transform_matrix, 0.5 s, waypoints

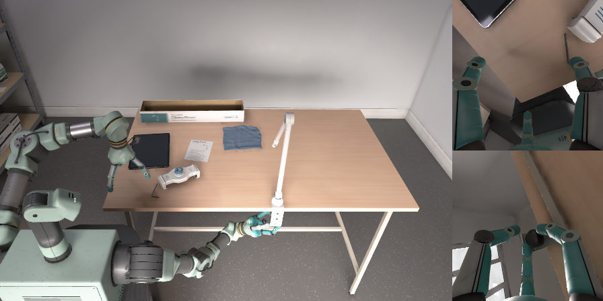R 379 -653 623, -32 -70 64, 27 58 77, 33, tips 0 -23 146, 22 12 147, -22 12 147. L 447 -71 815, 0 0 -100, 0 -100 0, 142, tips 0 82 147, 71 -41 147, -71 -41 147. Camera -525 -430 1712, 78 -2 -62, -1 -100 1
right matrix: 0.909 0.266 -0.321 0.379 -0.417 0.577 -0.702 -0.653 -0.002 0.772 0.635 0.623; gripper: 0.033; thumb: 0.000 -0.023 0.146; index: 0.022 0.012 0.147; middle: -0.022 0.012 0.147
left matrix: 1.000 0.000 -0.002 0.447 0.000 -1.000 0.002 -0.071 -0.002 -0.002 -1.000 0.815; gripper: 0.142; thumb: 0.000 0.082 0.147; index: 0.071 -0.041 0.147; middle: -0.071 -0.041 0.147

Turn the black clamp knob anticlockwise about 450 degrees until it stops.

right matrix: 0.995 0.067 -0.070 0.380 -0.097 0.712 -0.695 -0.655 0.003 0.698 0.716 0.626; gripper: 0.000; thumb: 0.000 -0.005 0.137; index: -0.006 -0.003 0.129; middle: 0.007 -0.004 0.129
left matrix: 1.000 0.000 -0.001 0.447 0.000 -1.000 0.001 -0.071 -0.001 -0.001 -1.000 0.816
